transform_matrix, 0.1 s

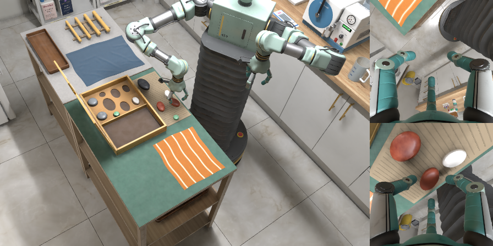R 332 -186 57, 0 -1 -100, -97 23 0, 67, tips 0 -42 146, 36 21 147, -36 21 147. L 358 194 422, 0 0 -100, -64 -77 0, 73, tips 0 45 146, 39 -22 146, -39 -22 146. Base. Camera 1543 292 1604, -56 -19 -81, -42 90 9
right matrix: -0.229 -0.974 -0.002 0.332 -0.974 0.229 -0.007 -0.186 0.007 0.000 -1.000 0.057; gripper: 0.067; thumb: 0.000 -0.042 0.146; index: 0.036 0.021 0.147; middle: -0.036 0.021 0.147
left matrix: 0.771 -0.637 -0.001 0.358 -0.637 -0.771 0.001 0.194 -0.001 -0.001 -1.000 0.422; gripper: 0.073; thumb: 0.000 0.045 0.146; index: 0.039 -0.022 0.146; middle: -0.039 -0.022 0.146
base: 0.000 0.000 0.000

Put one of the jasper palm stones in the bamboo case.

right matrix: -0.235 -0.972 -0.001 0.330 -0.972 0.235 -0.006 -0.184 0.006 0.000 -1.000 0.055
left matrix: 0.771 -0.637 -0.001 0.358 -0.637 -0.771 0.002 0.193 -0.002 -0.001 -1.000 0.421; gripper: 0.074; thumb: 0.000 0.045 0.147
